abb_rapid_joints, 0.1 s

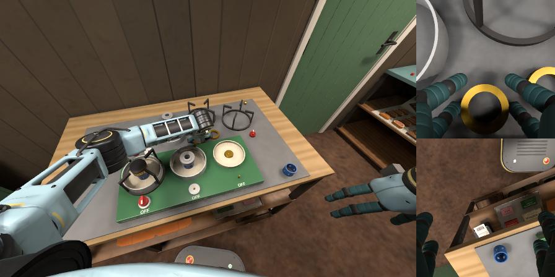R joints 94 108 -84 144 -83 96 127, 274 -349 219, -1 0 -100, 0 100 0, 112, tips 19 -66 131, 19 66 131, -19 66 131, -19 -66 131. L joints 65 18 -84 70 -139 74 -9, 611 109 31, 42 17 -89, 37 -93 0, 40, tips 19 28 130, 19 -28 131, -19 -36 131, -19 35 131. Torso joints 737. Base. Camera 129 7 612, 63 7 -77, 11 -99 0
T_ROB_R: MoveAbsJ [93.6,107.6,-84.4,144.0,-83.1,96.4,126.8], vmax, fine, tool0;
T_ROB_R: g_MoveTo 111.7;
T_ROB_R: Set_thumb [18.6,-65.9,131.1];
T_ROB_R: Set_index [18.6,65.7,131.2];
T_ROB_R: Set_middle [-18.6,65.7,131.2];
T_ROB_R: Set_ring [-18.6,-65.7,131.2];
T_ROB_L: MoveAbsJ [64.8,17.9,-84.2,69.8,-139.0,73.6,-9.3], vmax, fine, tool0;
T_ROB_L: g_MoveTo 40.1;
T_ROB_L: Set_thumb [18.6,28.5,130.5];
T_ROB_L: Set_index [18.6,-27.8,130.7];
T_ROB_L: Set_middle [-18.6,-36.4,131.1];
T_ROB_L: Set_ring [-18.6,34.9,131.1];
Set_torso [736.8];
Set_base [0.0,0.0,0.0];

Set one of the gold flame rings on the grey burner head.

T_ROB_L: MoveAbsJ [64.7,17.8,-84.3,69.6,-139.1,73.6,-9.3], vmax, fine, tool0;
T_ROB_L: g_MoveTo 19.3;
T_ROB_L: Set_thumb [18.7,19.5,128.5];
T_ROB_L: Set_index [18.6,-13.8,127.7];
T_ROB_L: Set_middle [-18.6,-17.4,128.0];
T_ROB_L: Set_ring [-18.6,16.9,128.1];
